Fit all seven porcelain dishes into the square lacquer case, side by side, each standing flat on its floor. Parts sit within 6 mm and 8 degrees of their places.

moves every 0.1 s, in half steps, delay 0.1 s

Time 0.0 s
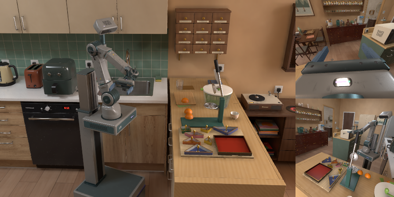C523 R453676681464514408407493535110e407630776

hold
B500500497
B500500489
B500500476
B500500463
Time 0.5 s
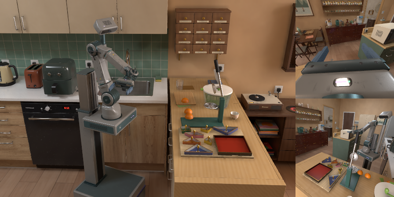C523 R452676680462514408407493537110e407630776

R499500498 B500500452
B500500444
R497500499 B500500436
B500500430
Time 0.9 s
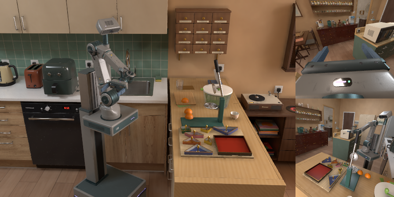C523 R438676676450514415414493550110e407630777

B500500424
B500500421
B500500419
B500500419
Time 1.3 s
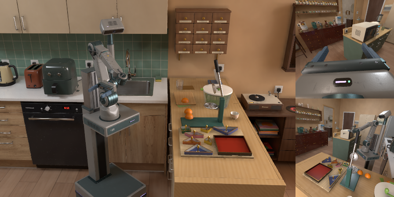C523 R415676674432514428427493568110e408630779

B500500420
B500500424
B500500430
B500500438
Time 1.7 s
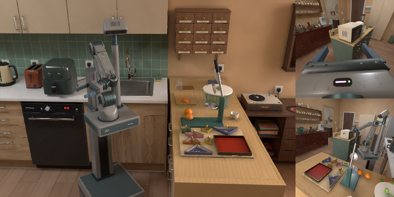C523 R392676677417514446444493583110e409630781

B500500447
B500500456
B500500467
R502500499 B500500478
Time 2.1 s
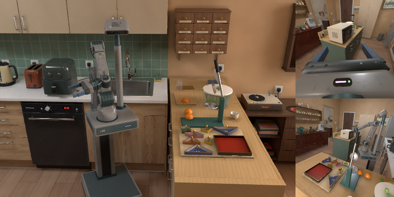C523 R378676682410514459457493590110e410630782

B500500490
R502500499 B505500495
B517500492
B531500483
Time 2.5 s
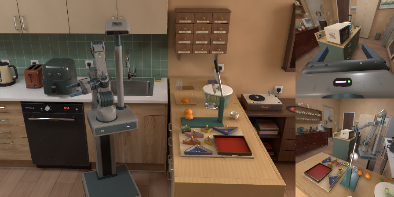C523 R375676682409514462460493592110e411630782

B544499474
B554498468
B560498465
R499500498 B562498466
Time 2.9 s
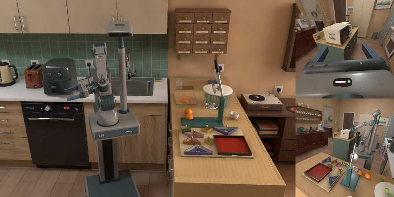C523 R374676667406514469468493594110e417630766

B561498466
B557498468
B549499472
B538499479
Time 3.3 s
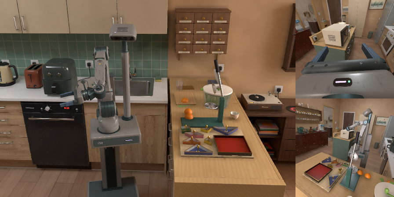C523 R371676647403514478477493597110e423630741

B525499486
B511500494
R501500502 B502500504
B501500511
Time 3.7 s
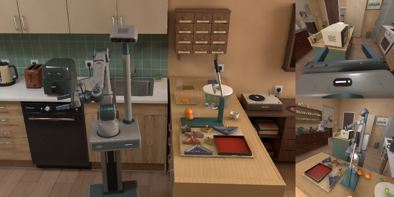C523 R369676640403514482481493598110e425630730

B504500520
R501500497 B507500527
B509500535
B511500542
